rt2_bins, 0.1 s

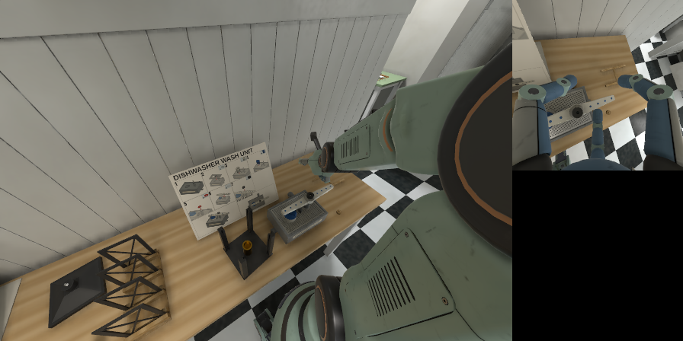R 332 -265 280, 52 -45 -73, -66 -75 -1, 70, tips 0 -43 147, 37 21 146, -37 22 147. Base. Camera 41 169 724, 61 -35 -71, -50 -86 0

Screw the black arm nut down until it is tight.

0 128 128 128 128 126 129 130 128 128 128 128 128 128 128 128 128 128 128 128
